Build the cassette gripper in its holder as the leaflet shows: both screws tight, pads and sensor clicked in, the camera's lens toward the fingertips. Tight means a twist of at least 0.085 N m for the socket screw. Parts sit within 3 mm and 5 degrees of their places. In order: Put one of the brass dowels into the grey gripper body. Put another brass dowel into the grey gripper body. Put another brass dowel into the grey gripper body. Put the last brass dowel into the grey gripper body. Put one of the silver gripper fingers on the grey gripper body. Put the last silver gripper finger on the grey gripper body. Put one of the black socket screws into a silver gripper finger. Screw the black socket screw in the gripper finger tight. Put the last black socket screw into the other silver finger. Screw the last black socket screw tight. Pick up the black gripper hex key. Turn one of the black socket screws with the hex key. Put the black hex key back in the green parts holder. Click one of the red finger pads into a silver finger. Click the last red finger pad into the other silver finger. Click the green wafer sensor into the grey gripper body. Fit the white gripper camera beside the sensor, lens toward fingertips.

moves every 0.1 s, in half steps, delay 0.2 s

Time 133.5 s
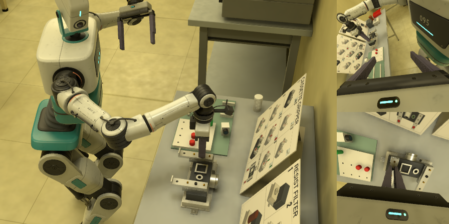C540 R524792535500600500468500405008e455743512 L463748647505563423407532520128e451765744

R500500500500612500500
R500500500500612500500
R500500500500612500500
R500500500500612500500
R500500500500612500500
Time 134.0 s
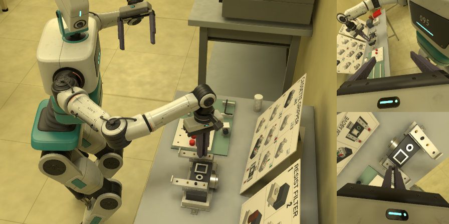C540 R524792535500600500401500484008e455742512 L463748647505563423407532520128e451765744

R500500500500612500500
R500500500500606500500
R500500500500576500500
R500500500502542499500
R500500500502518499500
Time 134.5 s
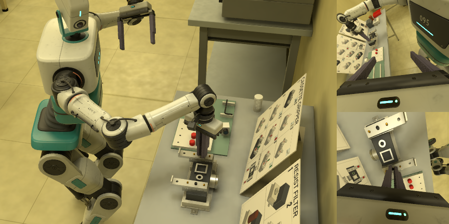C540 R524792535500600500430500572008e455743512 L463748647505563423407532520128e451765744

R500500500500504500500
hold
hold
R500500500500500500514
R500500500500500500506
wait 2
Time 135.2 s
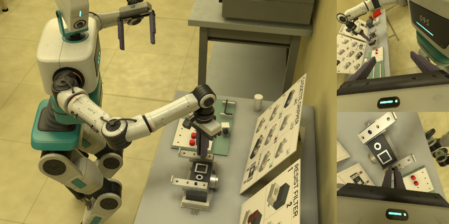C540 R524792535500600500436500577008e455743512 L463748647505563423407532520128e451765744

hold
hold
hold
hold
R500500500500474500500
R500500500500428500500e500492500
